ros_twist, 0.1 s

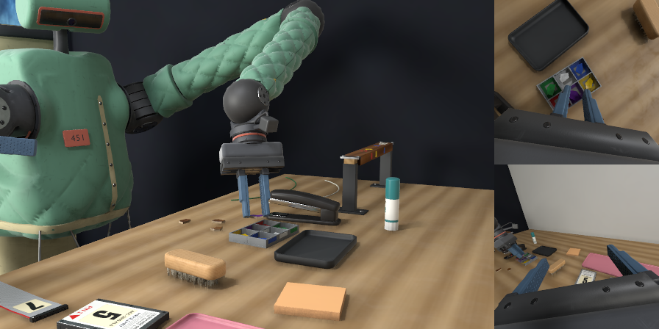R 645 -536 201, 84 53 -9, 54 -83 17, 110. L 712 -110 47, 29 -30 -91, -72 -69 0, 24. Camera 1185 -866 258, -54 83 -14, 84 54 -1

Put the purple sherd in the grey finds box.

right_twist: {linear: {x: -0.001, y: -0.001, z: 0.000}, angular: {x: 0.00, y: 0.00, z: 0.00}}
right_gripper: {position: 0.110}
left_twist: {linear: {x: 0.002, y: -0.001, z: -0.026}, angular: {x: 0.00, y: 0.00, z: 0.00}}
left_gripper: {position: 0.021}
